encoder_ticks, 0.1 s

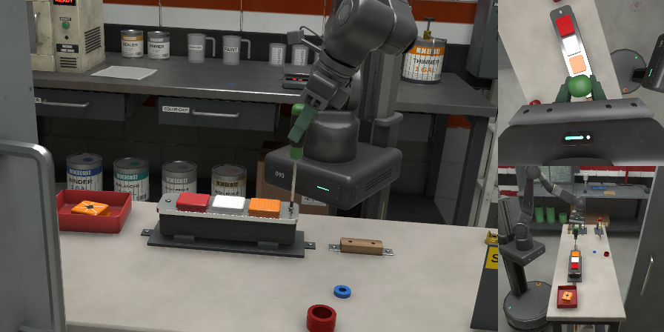R joints -41 25 94 -23 71 121, 462 157 234, 13 -38 -91, -94 -34 1, 32. Torso joints 527. Base. Camera 1318 695 546, -75 -56 -36, -62 79 5
1584,2336,3121,1781,2860,3424,32,527,0,0,2048

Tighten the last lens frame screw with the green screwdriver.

1598,2363,3077,1823,2921,3551,23,527,0,0,2048
